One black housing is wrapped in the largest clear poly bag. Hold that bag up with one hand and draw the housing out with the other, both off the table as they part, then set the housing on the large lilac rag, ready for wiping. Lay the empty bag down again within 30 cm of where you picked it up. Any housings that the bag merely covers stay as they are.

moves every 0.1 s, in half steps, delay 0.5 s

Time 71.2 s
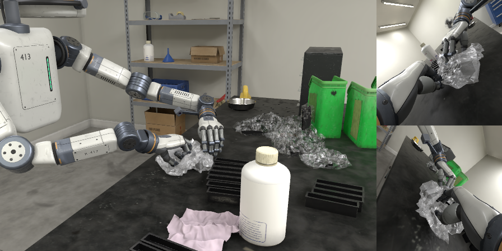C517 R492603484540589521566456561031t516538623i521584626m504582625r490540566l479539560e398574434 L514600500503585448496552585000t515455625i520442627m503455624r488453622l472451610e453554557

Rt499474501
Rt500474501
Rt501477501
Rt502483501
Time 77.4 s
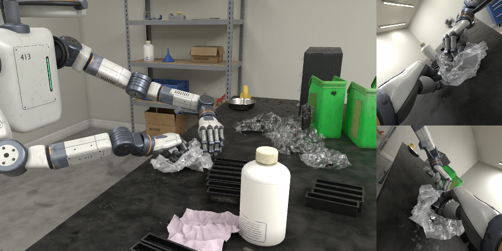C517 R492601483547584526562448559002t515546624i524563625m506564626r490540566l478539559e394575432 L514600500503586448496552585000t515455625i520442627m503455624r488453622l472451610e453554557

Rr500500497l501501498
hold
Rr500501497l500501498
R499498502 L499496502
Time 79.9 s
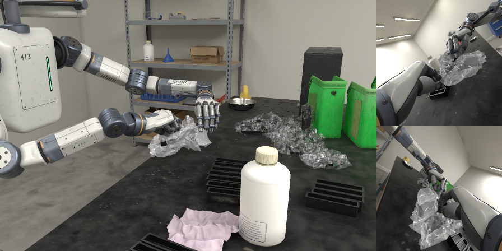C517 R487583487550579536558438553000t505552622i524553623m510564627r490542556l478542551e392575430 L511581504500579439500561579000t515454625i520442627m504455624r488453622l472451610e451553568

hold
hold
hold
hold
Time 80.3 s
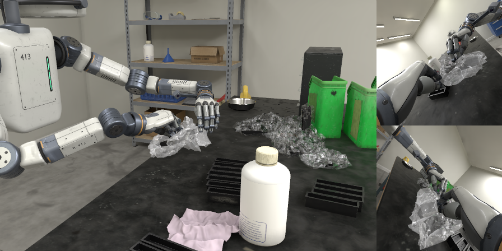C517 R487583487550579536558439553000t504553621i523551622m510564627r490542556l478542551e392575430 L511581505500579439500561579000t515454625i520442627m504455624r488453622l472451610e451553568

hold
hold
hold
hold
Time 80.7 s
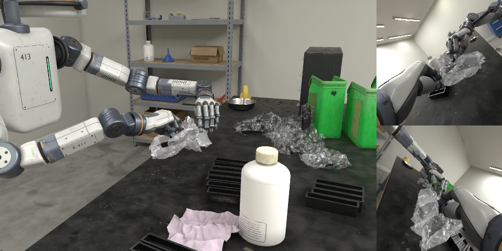C517 R487583487550579536558439553000t503553621i522552622m507565627r490543556l478542551e392575430 L511581504500579439500561579000t515454625i520442627m504455624r488453622l472451610e451553568

R500508500t516528485i499492496m498477489 L500508500t503473488i499520492
R500518500t515524489i499494497m498479490 L500518500t503475489i500519493m501504498
R500530500t515520492i499495499m498481492 L500530500t503476490
R500538500t514518493i499497499m499482492 L500536500t503477491i500518494
R500532500t514517494m499483493 L500532500t501479492
R501522498t513516494i499497498m499484493 L500522500i497517494m501502499
Rt513515495i499497499 L500512500t502480492
R500504500t513514495i499497499m498485494 Lt502481492
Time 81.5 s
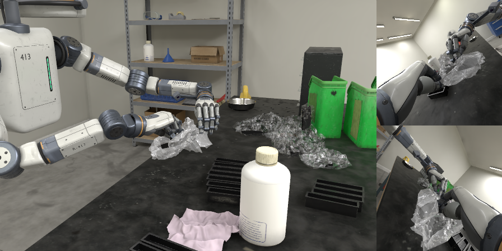C517 R487584487550579536558439553000t503553621i523552622m507565627r490543556l478542551e392575430 L511583504500579438501562579000t514454625i520442627m504455624r488453622l472451610e451553567

hold
hold
hold
Rt512514495m498486494
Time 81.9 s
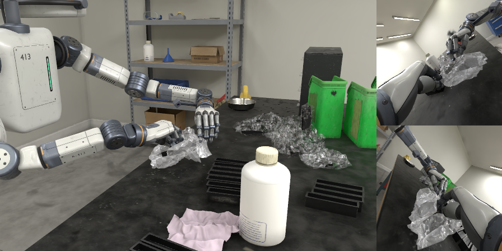C517 R487591487550579536558439553000t504552621i523553623m508565627r490543556l478542551e390576431 L511589504500579438500562579000t515453625i522442628m504456624r488453622l472451610e451555564

hold
Rt511514496i500497499
hold
hold
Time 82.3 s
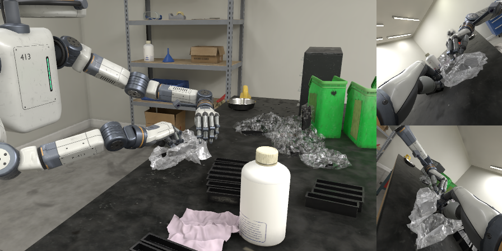C517 R487592487550579536558439553000t504552622i523554624m508565627r490543556l478542551e390576431 L511590504500579438500562579000t516453625i523442627m505456624r488453622l472451610e451555564

L500498503t502478491i497518493m500503498
L504498508t502474488i496520492m500504497
L506498515t502473488
L506496518
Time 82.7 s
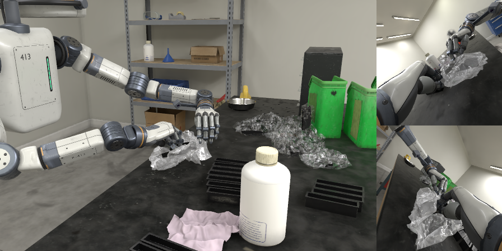C517 R487592487550579536558439553000t505551622i523554624m508565627r490543556l478542551e390576431 L511590504500579439500561579000t516453625i523442627m505456624r488453622l472451610e451555564

L506496521i499521492
L506496521
L506498515t504474488
L505498510
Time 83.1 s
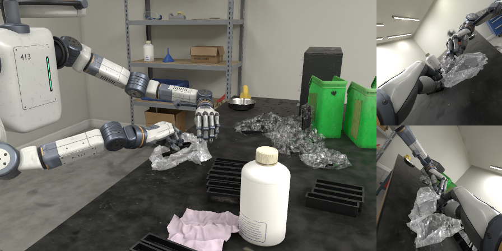C517 R487592487550579536558439553000t505551622i523555624m508565627r490543556l478542551e390576431 L511589505500579439500561579000t516453625i523442627m505456624r488453622l472451610e451555564

L502500504
hold
Rt510514495i499496498m498487495
hold
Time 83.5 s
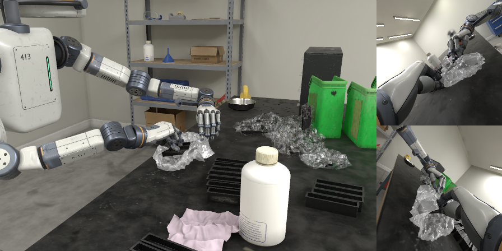C517 R487592487550579536558439553000t505551622i523555624m508565627r490543556l478542551e390576431 L512589510500579438500562579000t515452624i521442628m504456623r488453622l472451610e452553563

hold
hold
hold
hold
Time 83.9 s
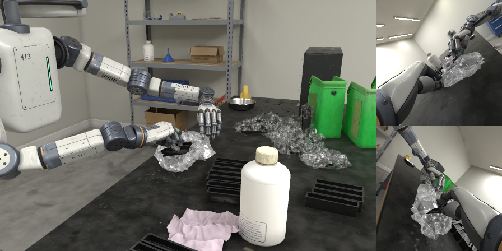C517 R487592487550579536558439553000t505551622i523555624m508565627r490543556l478542551e390576431 L513589511500579438500562579000t515452624i522442628m504456623r488453622l472451610e453552563

hold
R500492500 L500494500
R500482500 L500486500
R500468500 L502474501
R500460500 L500466500
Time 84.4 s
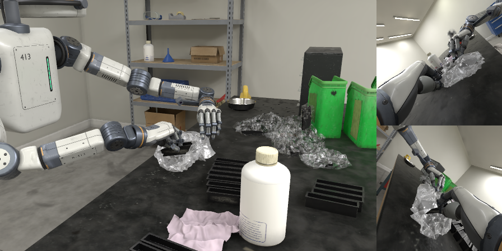C517 R487592487550579536558439553000t505551622i523555624m508565627r490543556l478542551e390576431 L513589511500579439500561579000t515452624i522442628m504456623r488453622l472451610e453552563

R498454499 L500462500
R497454497 L500462500e502484520
R495458490 L502462501e504482517
R492460485 L500462503
R490462481 L499462504
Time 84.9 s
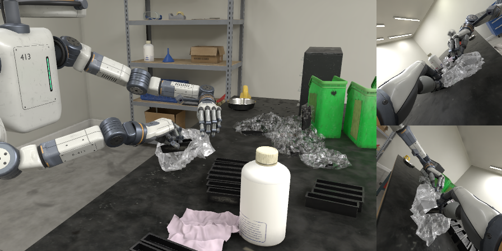C517 R487588487550579536558439553000t505551622i523555624m508565627r490543556l478542551e391576430 L513586511500579439501561579000t515452624i522442628m504456623r488453622l472451610e453552564

R488464480t509513495m498488495 L500464506
R490472484 L500472506
R495480488 L500482503
R497490495 L500492503
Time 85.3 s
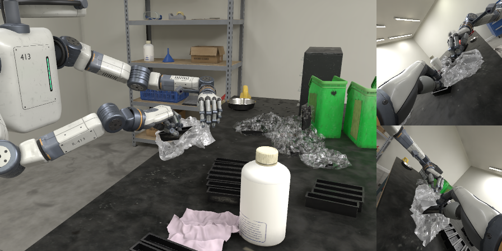C517 R487578486550579536558439553000t505551622i523555624m508565627r490543556l478542551e393574429 L513577511500579439501561579000t515452624i522442628m504456623r488453622l472451610e452549568

R498498499
L500500500
hold
hold
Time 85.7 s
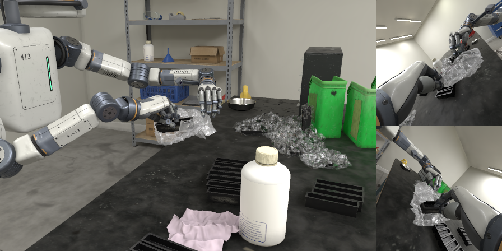C517 R485571482550579536558439553000t504551622i523555624m507564627r490543556l478542551e392572425 L513570512500579439500561579000t515452624i522442628m504456623r488453622l472451610e452547571

L500500500
hold
hold
hold
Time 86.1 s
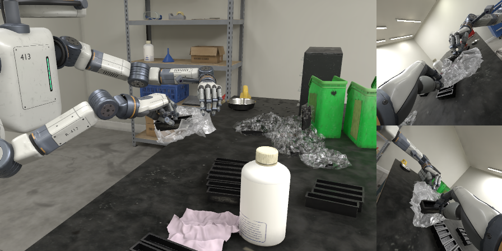C517 R484569481550579536558439553000t504551622i523555624m507564627r490543556l478542551e392572424 L513569512500579439501561579000t515452624i522442628m504456623r488453622l472451610e452546571

hold
hold
Rt508514496i498495498m500489496
hold
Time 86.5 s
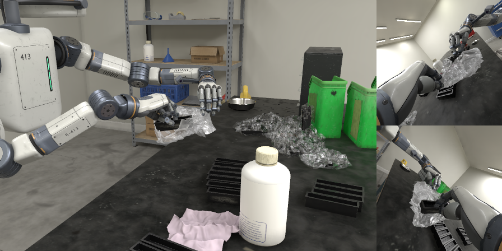C517 R484569481550579536558439553000t504551622i523555624m507564627r490543556l478542551e392572424 L513569512500579439501561579000t515452624i522442628m504456623r488453622l472451610e452546571

hold
hold
hold
hold
hold
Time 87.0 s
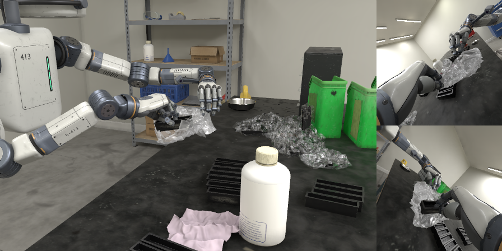C517 R484569481550579536558439553000t504551622i523555624m508564627r490543556l478542551e392572424 L513569512500579439501561579000t515452624i522442628m504456623r488453622l472451610e452546571

hold
hold
hold
hold
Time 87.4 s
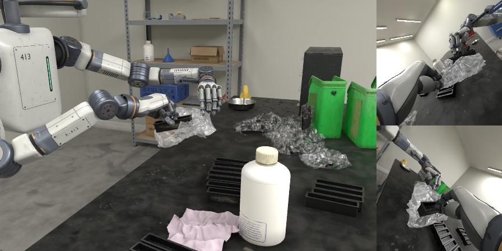C517 R484569481550579536558439553000t504552622i522554624m508565627r490543556l478542551e392572424 L513569512500579439501561579000t515452624i522442628m504456623r488453622l472451610e452546571

hold
hold
hold
hold
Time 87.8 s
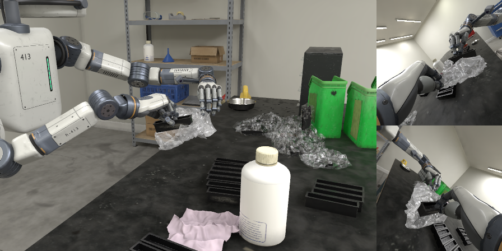C517 R484569481550579536558439553000t504552622i522554624m508565627r490543556l478542551e392572424 L513569512500579439501561579000t515452624i522442628m504456623r488453622l472451610e452546571

hold
hold
hold
hold
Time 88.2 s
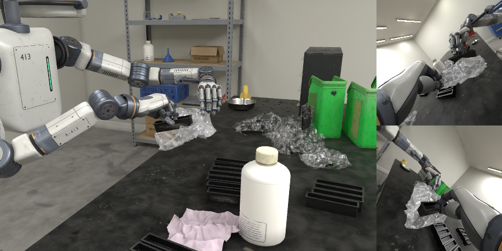C517 R484569481550579536558439553000t504552622i522554624m508565627r490543556l478542551e392572424 L513569512500579439501561579000t515452624i522442628m504456623r488453622l472451610e452546571

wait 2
R496492492 L500494503
R491482482500502500500 L502488504
R485470469502506501500 L504480508
R479460459500508503500 L504476511
R475456455500508503500 L502472513
R477456452500508503500 L502470513
R484464442502512501500e482490477 L502470513
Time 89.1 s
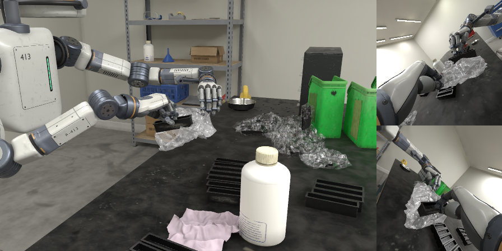C517 R484569481550579536558439553000t504552622i522554624m508565627r490543556l478542551e392572424 L513568513500579439501561579000t515452624i522442628m504456623r488453622l472451610e452546571

R491476430502520501500 L504472514
R503498419502528501500 L502478510
R515516411502534501500 L502486507
R520526405503538500500
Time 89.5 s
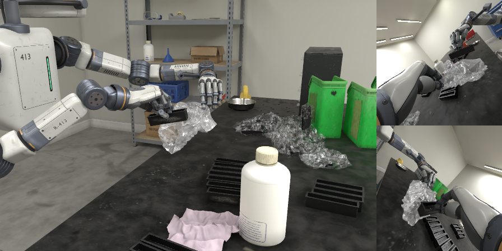C517 R480561473551579534562439550000t504552622i522554624m508565627r490543556l478542551e389569419 L514563515500579439501561579000t515452624i522442628m504456623r488453622l472451610e453544572

R522528403503540500500
R522526406503538500500
R522526406503538500500
R522528409502538501500
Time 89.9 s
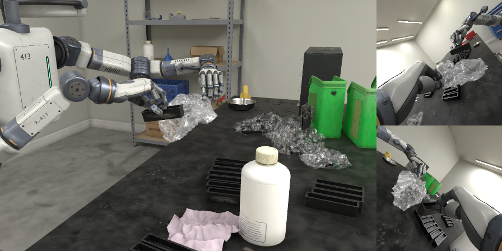C517 R478556458554579527569439540000t504552622i522554624m508565627r490543556l478542551e384568414 L514557517500579439501561579000t515452624i522442628m504456623r488453622l472451610e453541573

R524532413502538504500
R526540425502536510500
R531548442503532515500
R533552452505530519500
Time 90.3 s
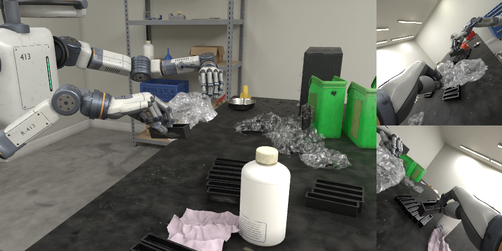C517 R483561436560579512577439517000t504552622i522554624m508565627r490543556l478542551e379570414 L514557518500579439501561579000t515452624i522442628m504456623r488453622l472451610e453541573

R533556455506530521500
R533556455505528522500
R532554459505526522500
R526542469504522517500
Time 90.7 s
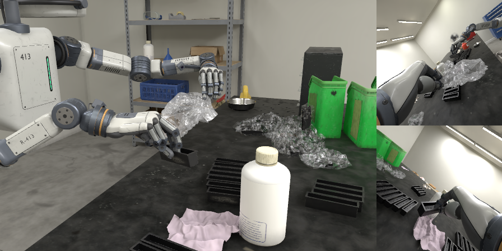C517 R488569417559581497581441494000t504552622i522554624m508565627r490543556l478542551e381573418 L514557518500579439501561579000t515452624i522442628m504456623r488453622l472451610e453541573

R517528480504516511500
R508512491
hold
R500500500
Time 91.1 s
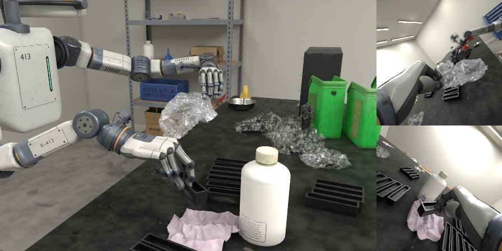C517 R495581405544589489585455473000t504552622i522554624m508565627r490543556l478542551e391572423 L514557518500579439501561579000t515452624i522442628m504456623r488453622l472451610e453541573

Rt508513495i500497499m498488496
R500502500
R500508500501502496500
R501518498501506490500
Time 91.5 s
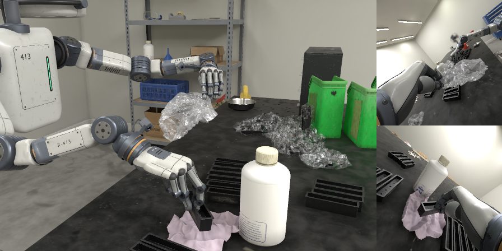C517 R499588400534593486585463462000t504552622i522554624m508565627r490543556l478542551e397569426 L514557518500579439501561579000t515452624i522442628m504456623r488453622l472451610e453541573

R501528498502508486500
R501532498503508484500
R501526498502506488500e486512504
R500518500502502494500e490504494
R498516499
